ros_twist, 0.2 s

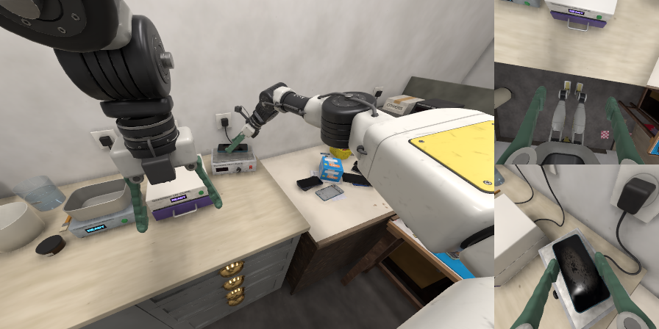R 878 -227 123, 39 51 -77, 79 -61 0, 76. L 434 11 279, 0 0 -100, 0 -100 0, 124. Head -22 38. Camera 202 -32 549, 73 -30 -62, -37 -93 0

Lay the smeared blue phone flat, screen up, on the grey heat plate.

right_twist: {linear: {x: -0.002, y: 0.000, z: -0.004}, angular: {x: 0.00, y: 0.00, z: 0.02}}
right_gripper: {position: 0.067}
left_twist: {linear: {x: 0.000, y: 0.000, z: 0.000}, angular: {x: 0.00, y: 0.00, z: 0.00}}
left_gripper: {position: 0.124}
head: {pan: 0.00, tilt: 0.00}
